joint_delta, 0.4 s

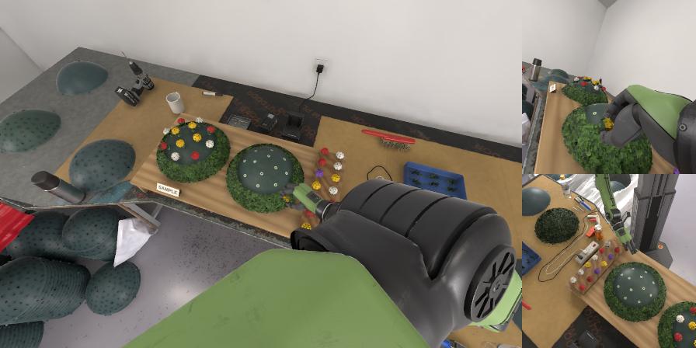R joints -41 34 100 12 43, 312 -279 230, 47 28 -83, 87 -3 49, 22, tips 15 29 124, 24 65 126, 7 66 125, -10 40 63. Torso joints 925. Head -33 60. Camera 106 -37 940, 42 -27 -87, -54 -84 0

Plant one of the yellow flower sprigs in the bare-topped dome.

R537538489526384485t500502500i500498500m500499500r500500500 E501500
